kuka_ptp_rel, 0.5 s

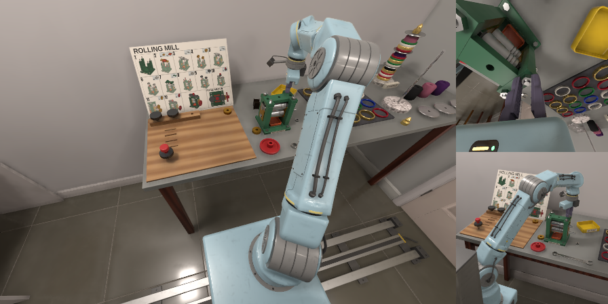R joints 32 36 14 68 -35 91 72, 600 -244 161, 1 0 -100, 89 -46 0, 16. Torso joints 376. Base. Camera 14 166 558, 61 -16 -78, -25 -97 0

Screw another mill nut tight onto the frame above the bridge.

PTP_REL {A1 -6.25, A2 -1.32, A3 -12.55, A4 1.40, A5 8.00, A6 -1.32, A7 53.50}
GRIP(0.1)
SET_torso({t1 -0.9})
